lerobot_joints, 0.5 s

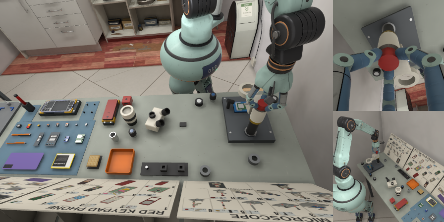R joints 25 23 105 3 48 162, 435 -198 1020, 0 0 -100, -99 15 0, 24, tips 0 -19 146, 17 10 145, -17 11 146. Torso joints 311. Base. Camera 549 -637 1514, -52 34 -79, 67 73 -13
{"j1.pos": 24.5, "j2.pos": 22.7, "j3.pos": 104.6, "j4.pos": 3.0, "j5.pos": 48.1, "j6.pos": 162.1, "grip.pos": 17, "thumb_x.pos": 0.0, "thumb_y.pos": -19.4, "thumb_z.pos": 145.7, "index_x.pos": 17.5, "index_y.pos": 9.9, "index_z.pos": 145.5, "middle_x.pos": -17.2, "middle_y.pos": 10.6, "middle_z.pos": 146.1, "t1.pos": 310.7, "forward.pos": 0.0, "left.pos": 0.0, "turn_left.pos": 0.0}

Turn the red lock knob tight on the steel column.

{"j1.pos": 24.6, "j2.pos": 22.4, "j3.pos": 104.8, "j4.pos": 3.0, "j5.pos": 48.1, "j6.pos": 168.5, "grip.pos": 17, "thumb_x.pos": 0.0, "thumb_y.pos": -21.9, "thumb_z.pos": 145.9, "index_x.pos": 19.1, "index_y.pos": 10.9, "index_z.pos": 145.6, "middle_x.pos": -19.0, "middle_y.pos": 11.1, "middle_z.pos": 146.3, "t1.pos": 310.7, "forward.pos": -0.2, "left.pos": 0.0, "turn_left.pos": 0.0}
